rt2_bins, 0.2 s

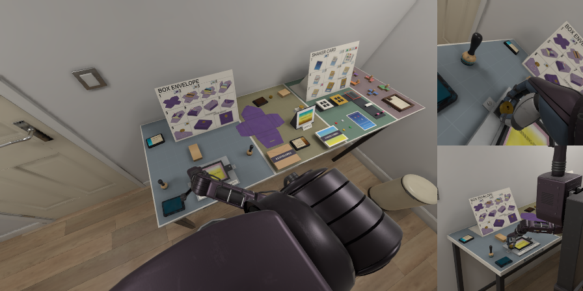R 372 -46 40, 0 1 -100, 100 1 0, 20, tips 11 23 104, 21 55 106, 5 56 106, -8 34 52, -17 33 46. Base. Head -29 57. Camera 111 -35 709, 47 -26 -84, -48 -88 0

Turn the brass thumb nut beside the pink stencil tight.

0 128 130 128 128 130 190 171 128 125 128 128 132 128 128 132 128 128 128 128 128 128 128 128 128 128 128 128
